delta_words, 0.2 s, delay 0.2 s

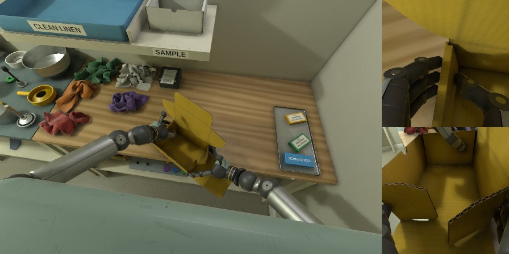R 40 769 291, -80 31 51, 54 -1 84, 126, tips 0 -85 139, 23 82 143, 0 78 144, -23 76 145. L -105 754 441, 35 75 56, 83 3 -56, 15, tips 0 19 143, 23 -12 146, 0 -13 146, -23 -15 145. Base. Head 8 59. Camera 813, 0 86 51, 100 0 0

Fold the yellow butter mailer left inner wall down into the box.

R left 1 away 1 tipaway 0t500502502i500500500m500500501r500500500 L left 2 up 1 away 1 close 14t500495499i500503499m500504499r500503499 B500500500
